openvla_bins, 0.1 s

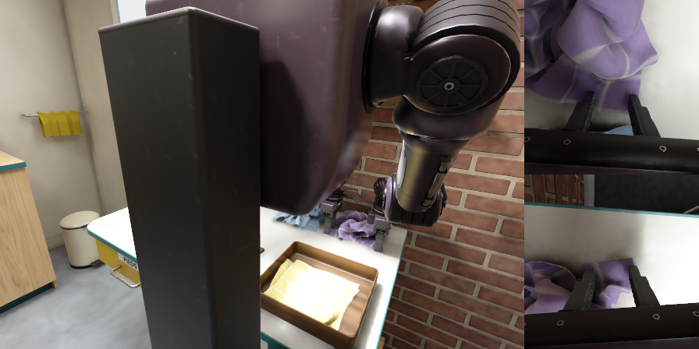R 401 241 921, -1 95 32, -41 29 -86, 43. L 259 205 1021, -1 95 32, -56 25 -79, 42. Base. Camera 530, 1 -95 -32

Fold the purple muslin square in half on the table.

128 130 128 128 128 128 98 128 129 128 128 128 128 97 128 128 128
